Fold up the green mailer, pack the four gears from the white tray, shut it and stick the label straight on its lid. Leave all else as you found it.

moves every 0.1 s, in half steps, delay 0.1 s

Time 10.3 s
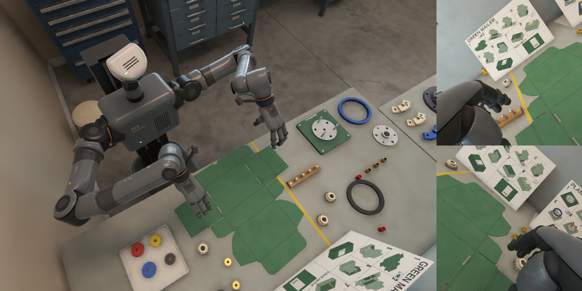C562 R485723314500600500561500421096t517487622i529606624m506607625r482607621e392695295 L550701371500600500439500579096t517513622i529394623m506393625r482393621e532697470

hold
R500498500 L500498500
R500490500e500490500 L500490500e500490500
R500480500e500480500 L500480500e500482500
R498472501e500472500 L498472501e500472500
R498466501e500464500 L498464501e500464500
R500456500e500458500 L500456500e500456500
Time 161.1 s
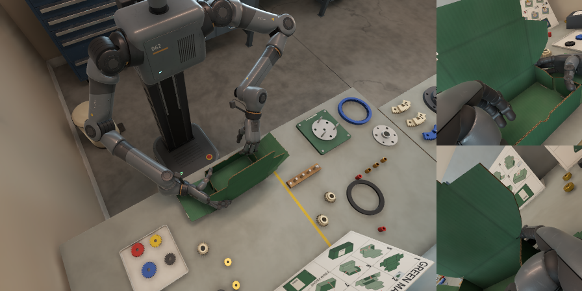C562 R508741331586510551549512414096t522470612i531623613m506623614r480623610e387707378 L531727372469595489472503596039t517481623i526426624m506425624r485425621e571669483

Rt480507501 L541476529481530490500t500503500i500497500m500498500r500498500
Rt480506501i500496501 L543476528482530492500
Rt480505501 L543478528484530491500t500502500i500498500m500498500r500498500
L543482524484530491500
Ri500498501 L544486520484528491500
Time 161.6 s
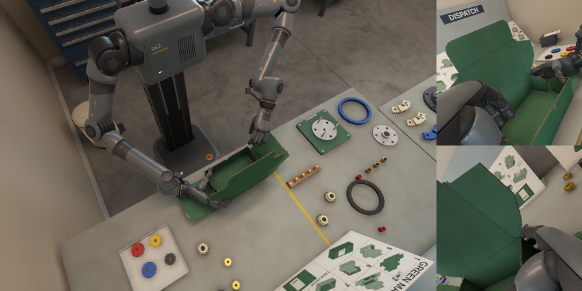C562 R508741331586510551550512414096t521468612i531621613m506623614r480623610e387707378 L542721379474595481502520598045t516484623i526422624m506422624r485423621e572651493

Rt481507501 L533490509487516494500
Ri500499501 L515496501e498490507
R501518508 Le497522510
Le497528514
Rr500497502 Le497526510
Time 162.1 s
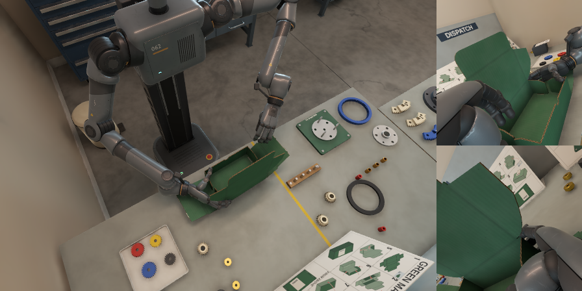C562 R508741331586510551550512414096t521468611i531622612m506623614r480624610e387707378 L547719381475594477513527595046t516484623i526422624m506422624r485422621e572642495

Ri500498502 Le497528510
Le493532516
Ri500498502 L501502497e492542514
Le491540516
L503504497500502500500t500501500i500499500m500499500r500499500e491542514
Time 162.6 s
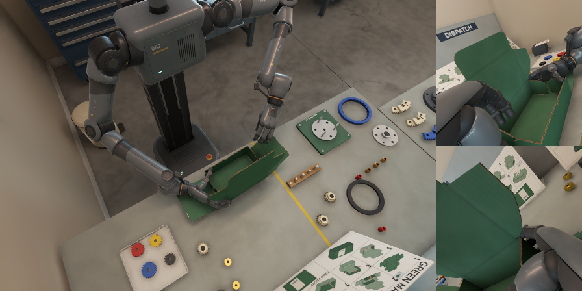C562 R508741331586510551549512414096t521468611i531623613m506623614r480623610e387707378 L547719381474594477513527595046t516484623i526422624m506422624r485422621e571650498

L525504499496512495500e495524504
L551506498488522490500t500502500r500498500e497518499
L562508493483528489500e496534495
L563512491483532489500i500499500m500499500
L565512490483532489500
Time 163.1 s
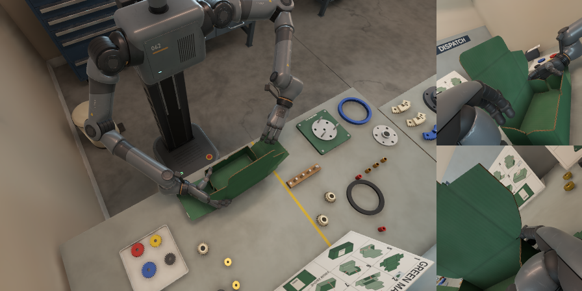C562 R508741332586510550549512414096t521468611i531622613m506623614r480623611e387707378 L556720381476593472530534589049t516486623i526421624m506421624r484420621e569658500

L565512490483532489500t500501500i500498500m500499500r500499500
Ri500498500 L564514488483532489500m500499500
L564514488483532489500t500501500m500499500r500499500
Rr500499501 L565514490483532489500
L565514490483532489500t501501500i500499500m500499500r500499500
